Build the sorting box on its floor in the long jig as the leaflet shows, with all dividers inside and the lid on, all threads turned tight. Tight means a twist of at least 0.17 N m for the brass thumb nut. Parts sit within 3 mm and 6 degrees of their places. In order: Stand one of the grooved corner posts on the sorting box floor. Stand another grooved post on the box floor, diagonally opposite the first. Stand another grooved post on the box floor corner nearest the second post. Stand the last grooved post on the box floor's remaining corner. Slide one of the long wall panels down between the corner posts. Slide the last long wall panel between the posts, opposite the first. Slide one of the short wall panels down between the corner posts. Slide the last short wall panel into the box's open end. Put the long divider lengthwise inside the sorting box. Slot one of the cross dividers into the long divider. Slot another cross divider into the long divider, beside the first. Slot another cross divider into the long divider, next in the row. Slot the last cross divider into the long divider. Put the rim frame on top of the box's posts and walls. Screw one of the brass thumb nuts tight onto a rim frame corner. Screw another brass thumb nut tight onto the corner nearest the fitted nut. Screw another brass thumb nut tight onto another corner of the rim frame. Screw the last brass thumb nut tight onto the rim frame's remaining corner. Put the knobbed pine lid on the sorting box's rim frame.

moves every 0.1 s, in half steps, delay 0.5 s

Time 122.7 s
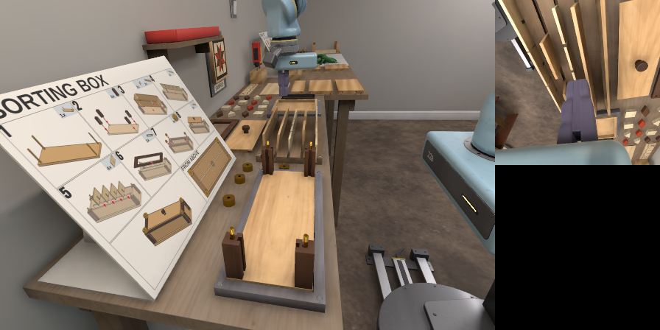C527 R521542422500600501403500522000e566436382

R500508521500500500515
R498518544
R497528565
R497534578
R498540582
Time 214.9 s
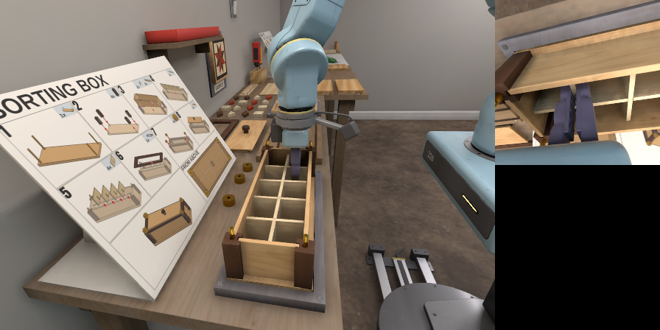C527 R518565365500600500478500402004e556442372

R499486498
R498460492
R496442507500508500500
R492436538500522500500
R489450572500536500500
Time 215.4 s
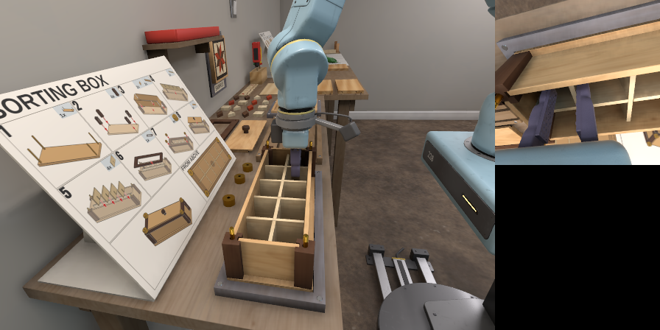C527 R518566365501600500478500402025e556442372

R485478594500548500500
R482496607500556500500
R483502609500556500500
R483502609500556500500
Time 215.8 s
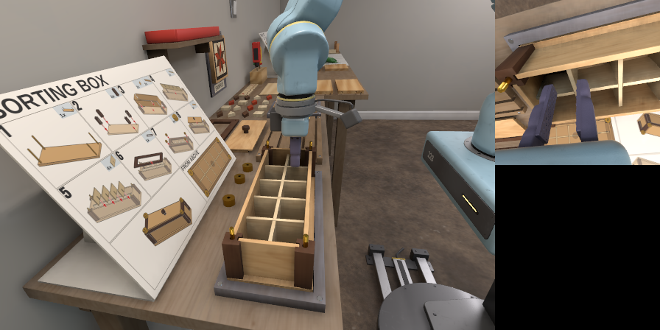C527 R517556366500600500473500404025e564436374

R481502609500556500500
R481502609500558500500
R483502611500558500500e486524546
R483502609500556500500e486526546
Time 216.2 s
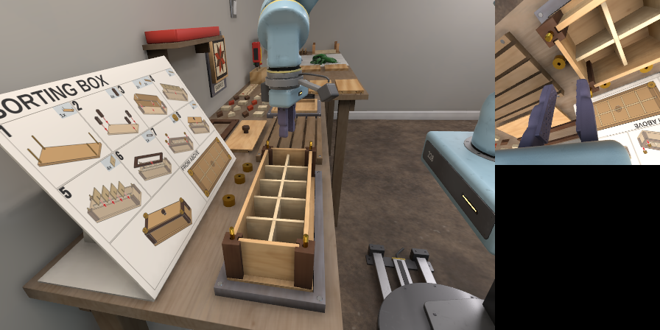C527 R514552387500600500440500420025e564437382

R483500609501556502500e483530542
R480502607502556501500e478536541
R476506606500554500500
R463516599500548500500
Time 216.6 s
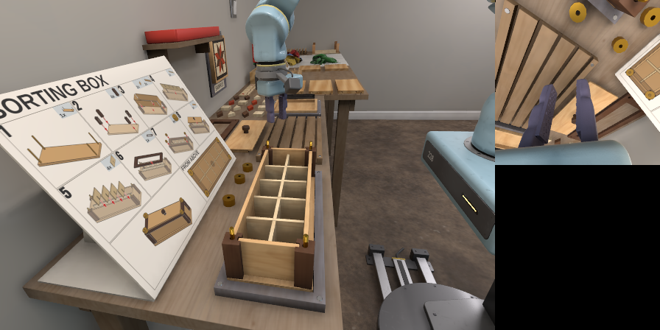C527 R510552411500600500412500453025e561442391

R446528588500540500500
R431542565501528502500
R421554545501516502500
R417556531
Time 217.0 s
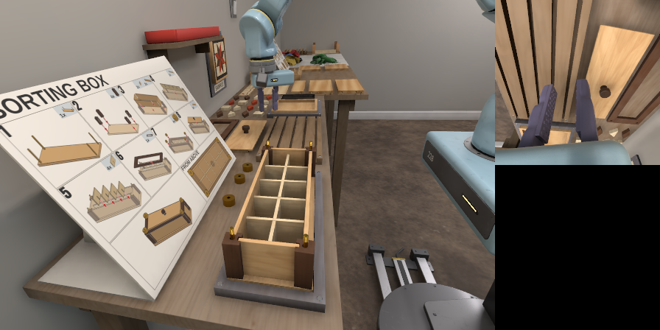C527 R506552435500600501400500494025e557450401

R419556521
R428550516501500502500
R443538512
R462526506
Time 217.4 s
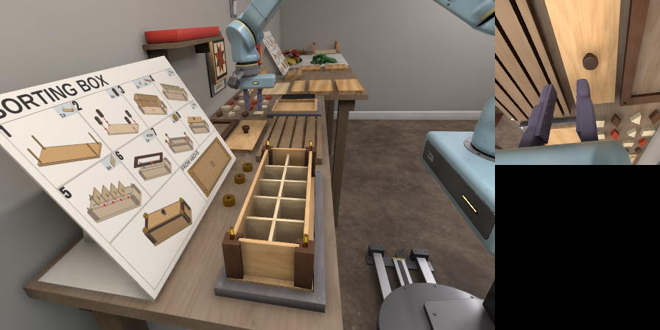C527 R493560452500600500402500521025e546468409

R480514503
hold
R500500500500500500500
hold
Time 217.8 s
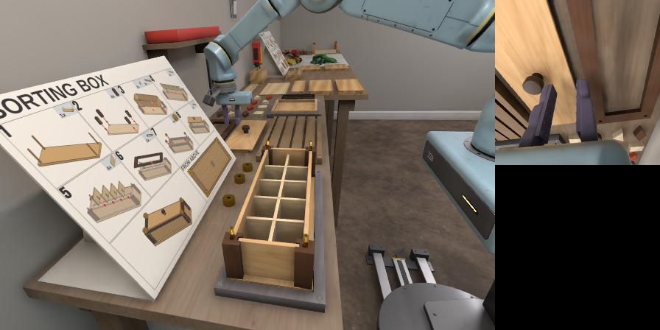C527 R477571457500600500403500523025e538490413

hold
R498504499
R497510497500498500500
R498516499
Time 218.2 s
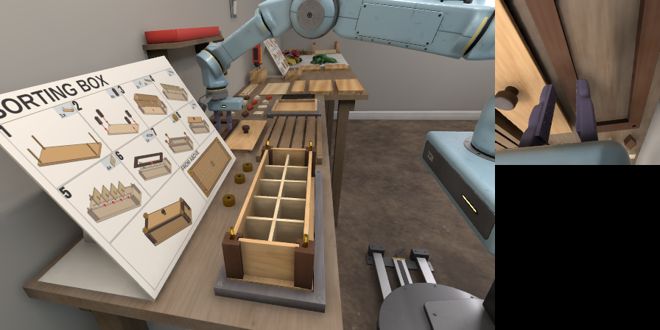C527 R473573458500600501403500523025e537495414

R498516501
R498516501
R499516498
R500510500
hold
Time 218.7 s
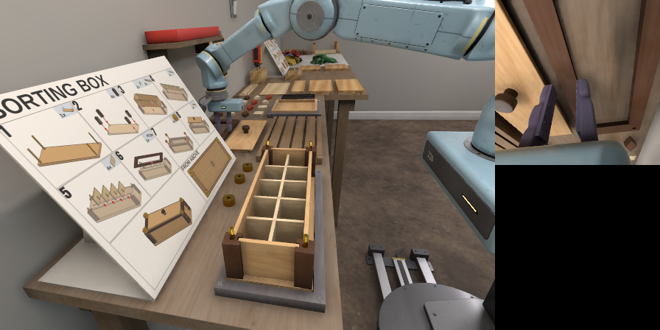C527 R473575457500600501402500522025e536496414

hold
hold
R500500500500500500475
hold
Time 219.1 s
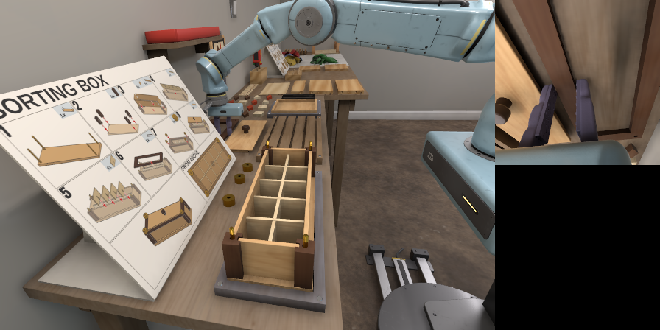C527 R473579457500600500402500522025e536498414

hold
hold
hold
hold
R504488499
